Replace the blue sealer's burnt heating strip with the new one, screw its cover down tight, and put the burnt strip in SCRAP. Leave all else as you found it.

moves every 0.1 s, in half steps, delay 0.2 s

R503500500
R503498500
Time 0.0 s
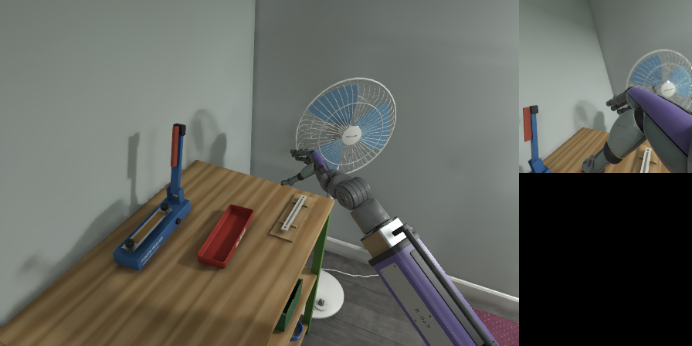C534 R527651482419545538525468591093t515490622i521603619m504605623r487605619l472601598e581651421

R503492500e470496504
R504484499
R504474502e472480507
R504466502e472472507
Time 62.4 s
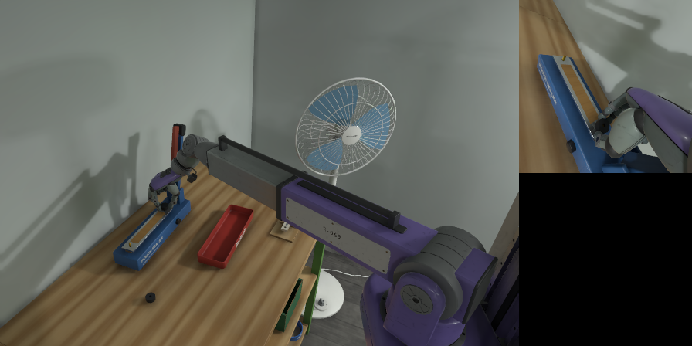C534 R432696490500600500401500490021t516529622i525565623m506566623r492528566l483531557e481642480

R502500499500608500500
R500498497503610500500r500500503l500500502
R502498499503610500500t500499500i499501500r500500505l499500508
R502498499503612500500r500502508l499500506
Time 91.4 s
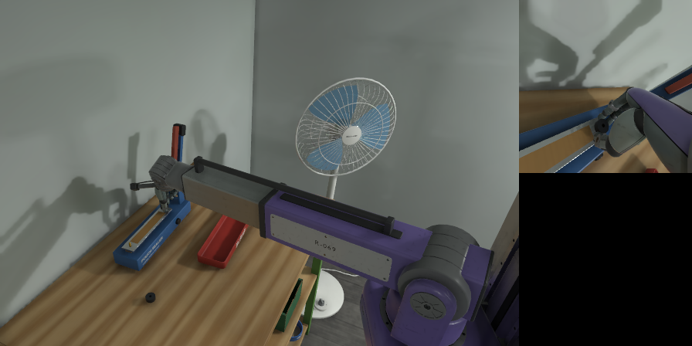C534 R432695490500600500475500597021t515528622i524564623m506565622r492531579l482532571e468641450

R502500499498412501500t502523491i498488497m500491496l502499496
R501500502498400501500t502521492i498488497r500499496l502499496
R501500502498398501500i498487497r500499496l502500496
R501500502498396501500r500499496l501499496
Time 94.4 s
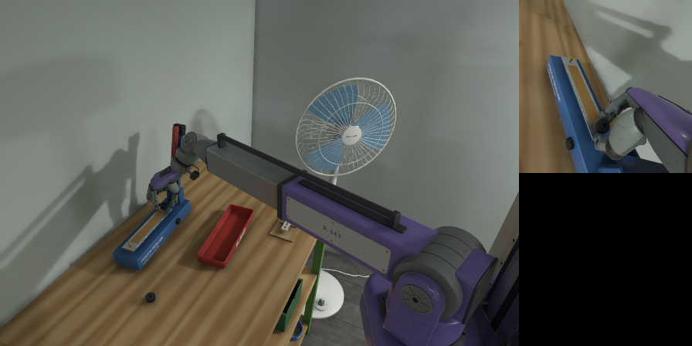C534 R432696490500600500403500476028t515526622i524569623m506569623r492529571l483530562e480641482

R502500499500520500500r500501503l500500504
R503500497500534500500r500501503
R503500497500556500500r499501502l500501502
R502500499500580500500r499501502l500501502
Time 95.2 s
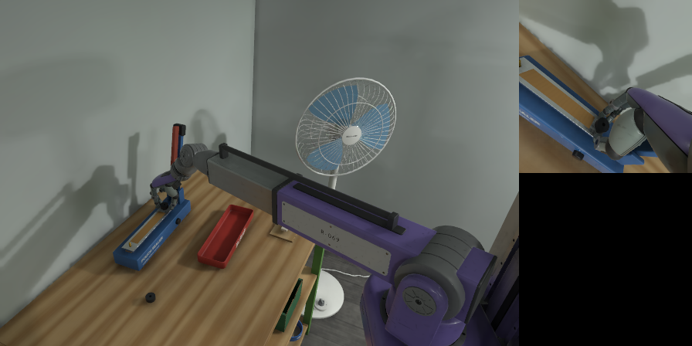C534 R432696490501600499409501542028t515526622i524569623m506569623r491531578l482531569e482641468

R502498499503606500500l500501501
R500498500502606499500
R500498500503602497500
R501498502503598497500
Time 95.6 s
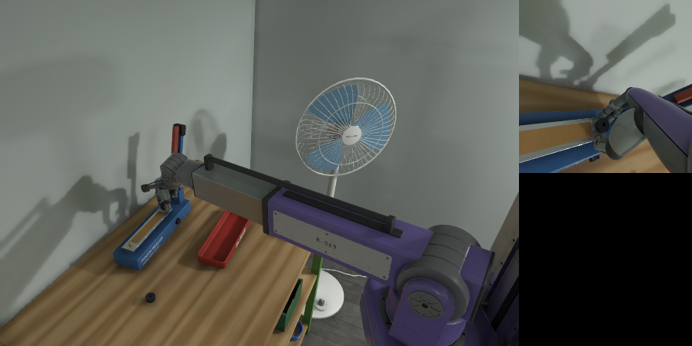C534 R432696490499600499461501592028t515526622i524569623m506569623r492532578l482532570e474641453

R501500502502576499500
R500500500502540499500
R502500499500512497500
hold
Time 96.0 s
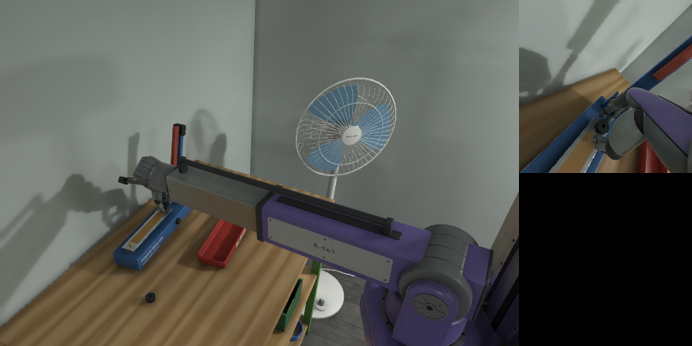C534 R431696490499600500518500598028t515526622i524569623m506569623r492532578l482532571e458641449

hold
Rt500501500i499495499m500499500
R503500500500498500500t500504500i499492499m500496500
R503500500500496500500
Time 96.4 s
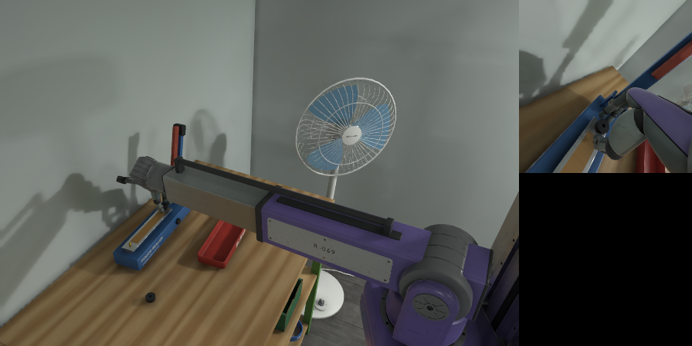C534 R432696490500600500520500598028t515526622i524569623m506569623r492532578l482532571e456641449

R503500500500492500500t500504500i500499500m500496500
R503500500500478500500t500499500i500502500m500496500
R503500500500458500500t500504499i500498500m500499500l501500500
R503500500500430500500t501512496i499493499m500496498r500499496l501499497
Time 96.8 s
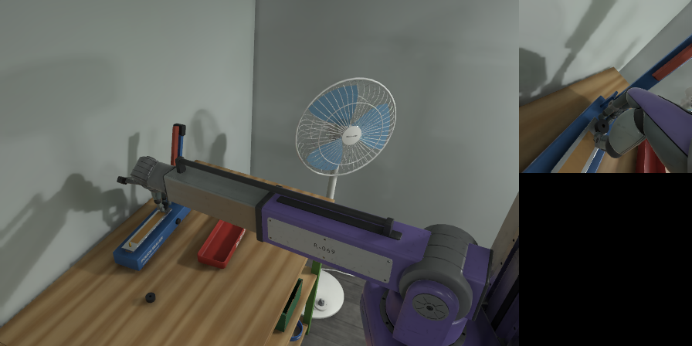C534 R432695490500600500516500599021t515529622i524565623m506565623r492532578l482532571e456641449

R502502499498408501500t502520493i499489498m499493497l502499496
R503500500498396501500t501521492i498489497m499491496r500499496
R504500502500394503500t501520493i498488497m500489496r500499496l502500496
R504500502500394503500t501520493i498488497m500489496r500499496l501499496
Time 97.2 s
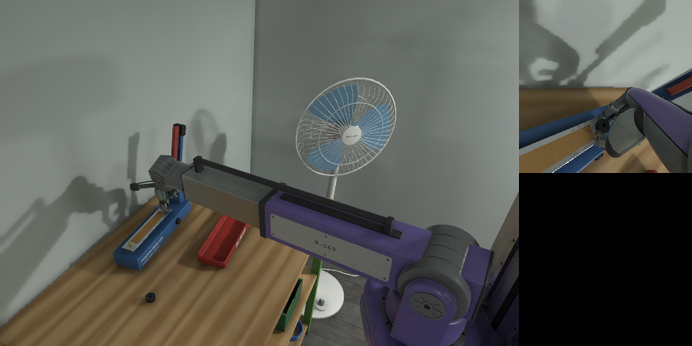C534 R431696490501600499465501594017t516531621i524563623m506564622r492531575l483531567e467641450

R504500502500392503500r500499496l501499496
R504500502500394503500r500499496l501499496
R503500500500394503500r500499496l501500496
R501500502498396501500r500499496
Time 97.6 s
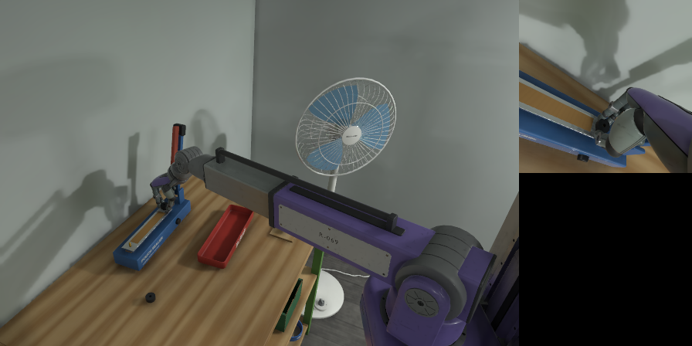C534 R432696490501600500411501545017t516531621i524563623m506564622r492530571l483530562e480641462

R501498502498406501500r500499496l500500498
R501498502497440503500r500500496l500500498
R503496500
R503496500497496500500
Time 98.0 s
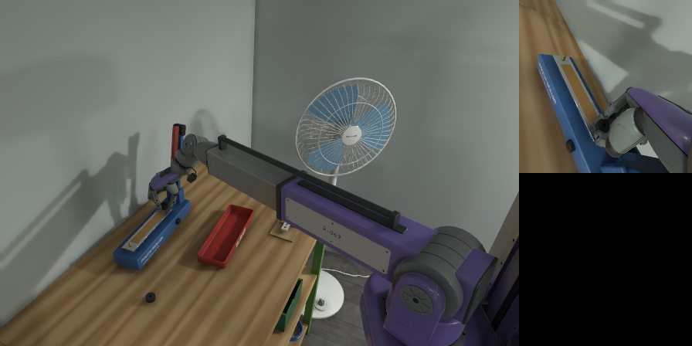C534 R431695490500600501402500480017t516531621i524563623m506564623r492528567l483530558e481641479

R503496500t500517494i498490497m500490496r500500497l500501500
Rt500513496i499492498m500492497
hold
Rl501500500
